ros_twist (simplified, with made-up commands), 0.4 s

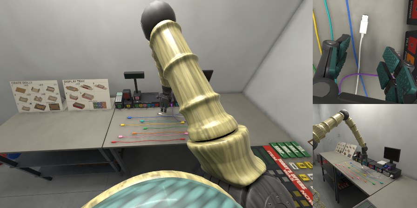R 709 -423 89, 4 3 -100, 70 -72 1, 60. Base. Head -27 42. Camera 124 -39 763, 66 -34 -67, -46 -89 0

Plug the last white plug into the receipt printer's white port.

twist: {linear: {x: 0.017, y: 0.045, z: -0.051}, angular: {x: 0.01, y: 0.00, z: 0.16}}
gripper: {position: 0.060}
cmd_vel: {linear: {x: 0.000, y: 0.000}, angular: {z: 0.000}}
head: {pan: 0.00, tilt: 0.00}
